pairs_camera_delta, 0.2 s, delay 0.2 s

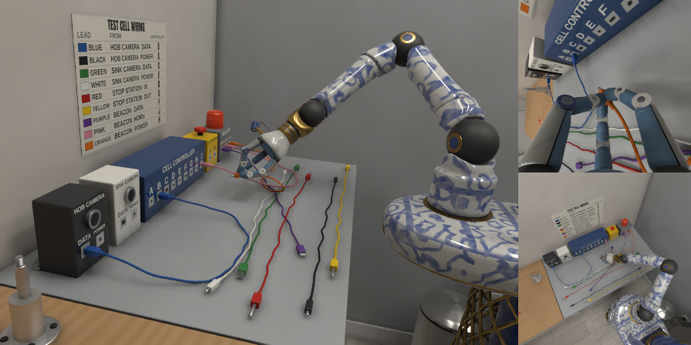R -46 -1 1099, -76 64 -12, 51 70 50, 1, tips 0 -5 141, 11 1 144, -10 1 144. Base. Camera 433, 7 -95 -32

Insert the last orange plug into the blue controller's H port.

position x=-26 y=-21 z=+66 rotation rx=-1.8 ry=+21.0 rz=+8.6 grip=+26 thumb thumb_x=+0 thumb_y=+19 thumb_z=-13 index index_x=-33 index_y=-14 index_z=-28 middle middle_x=+33 middle_y=-14 middle_z=-28 | base forward=+0 left=+0 turn_left=+0.0
